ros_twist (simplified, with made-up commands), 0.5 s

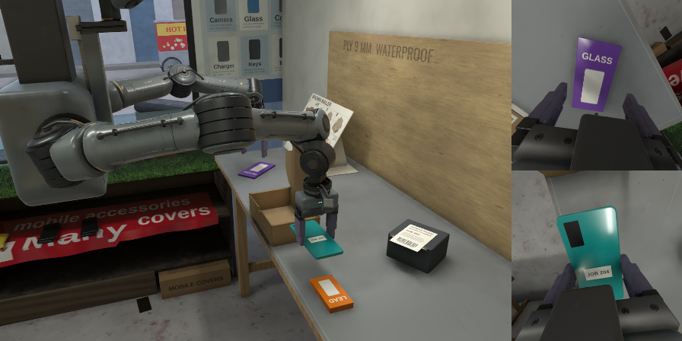R 575 -266 110, 0 0 -100, 100 2 0, 73. L 634 468 87, 0 0 -100, -64 77 0, 94. Base. Camera 195 -1041 637, 26 89 -37, 96 -29 -3

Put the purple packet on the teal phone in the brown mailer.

right_twist: {linear: {x: 0.000, y: 0.000, z: 0.000}, angular: {x: 0.00, y: 0.00, z: 0.00}}
right_gripper: {position: 0.063}
left_twist: {linear: {x: 0.000, y: 0.000, z: 0.000}, angular: {x: 0.00, y: 0.00, z: 0.00}}
left_gripper: {position: 0.094}
cmd_vel: {linear: {x: 0.003, y: 0.019}, angular: {z: -0.033}}
